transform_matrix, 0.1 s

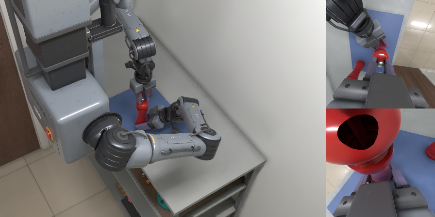R 345 97 30, -49 59 -64, 77 64 0, 58. L 345 97 185, 0 0 -100, -100 2 0, 24. Base. Camera -275 -870 1566, 38 50 -78, 84 -54 6
right matrix: -0.415 0.767 -0.490 0.345 0.490 0.642 0.590 0.097 0.766 0.005 -0.642 0.030; gripper: 0.058
left matrix: -0.023 -1.000 -0.002 0.345 -1.000 0.023 0.000 0.097 0.000 0.002 -1.000 0.185; gripper: 0.024
base: 0.000 0.000 0.000

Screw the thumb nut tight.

right matrix: -0.415 0.767 -0.490 0.345 0.490 0.642 0.590 0.097 0.767 0.005 -0.642 0.030; gripper: 0.043
left matrix: 0.464 -0.886 -0.001 0.345 -0.886 -0.464 -0.001 0.097 0.000 0.002 -1.000 0.185; gripper: 0.008
